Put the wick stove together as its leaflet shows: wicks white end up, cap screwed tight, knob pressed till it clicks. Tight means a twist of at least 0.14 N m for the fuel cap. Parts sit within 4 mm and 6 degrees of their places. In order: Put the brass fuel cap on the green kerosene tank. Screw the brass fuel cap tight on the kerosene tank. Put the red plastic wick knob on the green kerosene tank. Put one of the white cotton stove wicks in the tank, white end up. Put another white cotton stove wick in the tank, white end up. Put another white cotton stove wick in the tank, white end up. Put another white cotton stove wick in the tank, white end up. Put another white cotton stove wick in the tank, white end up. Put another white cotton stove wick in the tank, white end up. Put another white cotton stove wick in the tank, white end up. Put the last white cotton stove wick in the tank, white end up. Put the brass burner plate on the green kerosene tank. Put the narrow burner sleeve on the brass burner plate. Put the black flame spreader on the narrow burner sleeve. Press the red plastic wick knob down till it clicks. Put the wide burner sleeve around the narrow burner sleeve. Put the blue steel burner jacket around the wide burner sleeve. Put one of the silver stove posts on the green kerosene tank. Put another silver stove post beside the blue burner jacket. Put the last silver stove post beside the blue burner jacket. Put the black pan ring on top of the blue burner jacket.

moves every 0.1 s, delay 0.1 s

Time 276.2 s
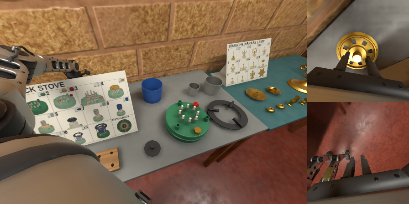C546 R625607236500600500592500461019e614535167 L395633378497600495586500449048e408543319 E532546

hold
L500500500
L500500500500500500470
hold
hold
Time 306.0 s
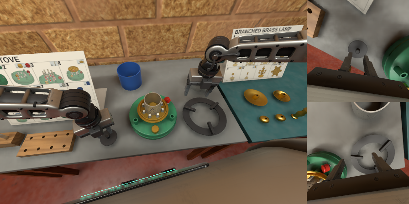C556 R547609332500600500600500495082e607532298 L451620290500600500589500545034e389536269 E486555

L499515501
L500516500
L500516500
L500514500
L500510500
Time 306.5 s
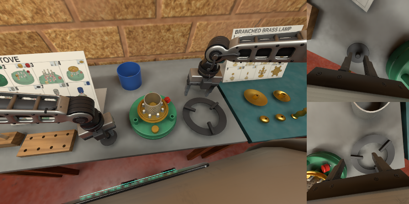C556 R548609332500600500600500495082e607532298 L451629290500600500590500544034e390541270 E486555

L500505500
L500502500
hold
hold
L500500500500500499473
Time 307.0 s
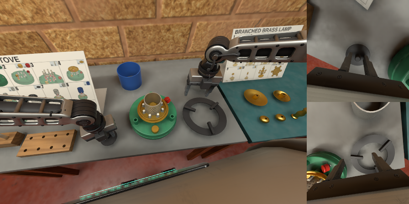C556 R548609332500600500600500495082e607532298 L451631290500600500590500544034e390542270 E486555

hold
L500500500500500500500
hold
hold
hold
L502486501e500490502
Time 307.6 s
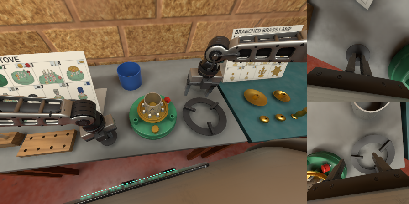C556 R548609332500600500600500495082e607532298 L451631290500600500590500544015e390542270 E486555

L505471502e498481502
L512462505e503479506
L520459508e510479512
L526459510
L528461511
